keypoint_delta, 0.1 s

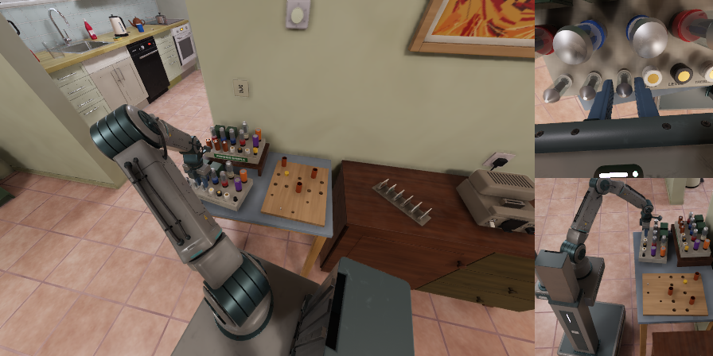R -302 677 595, 0 100 0, 94 0 -35, 26. Base. Head -67 47. Camera 772, 0 73 68, 100 0 0

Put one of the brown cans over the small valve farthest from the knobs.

R502466500500500499500500499 B500500500 E500500
